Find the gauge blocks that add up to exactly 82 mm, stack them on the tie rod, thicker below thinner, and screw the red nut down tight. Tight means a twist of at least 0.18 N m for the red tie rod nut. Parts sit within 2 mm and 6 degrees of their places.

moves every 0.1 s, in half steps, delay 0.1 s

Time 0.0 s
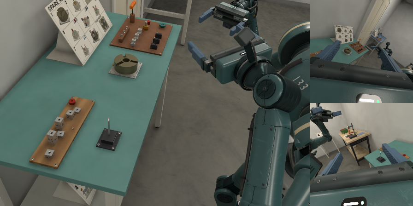C542 R560615473437507423423502564110e630677509 L540581397464507593590477536110e555629291

hold
B502499504
B509498514
B518496529
B527494543
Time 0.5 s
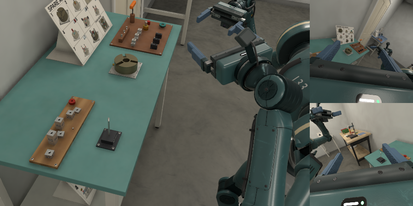C542 R557615472439507421421502562110e627677509 L539581396462507592589477539110e555629291

B535492555
B541491565
B545490572
B548490576
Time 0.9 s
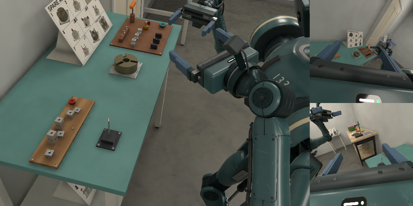C542 R532615465453507412412502548110e598677513 L527581387447507585582477553110e560629286

B549491577
B546491574
B542492568
B537492559
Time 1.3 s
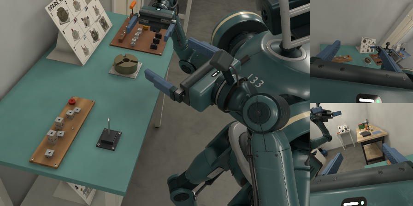C542 R501615448473507404404502527110e555677511 L513582371430507571568477570110e568629281

B530493549
B522495536
B513497522
hold
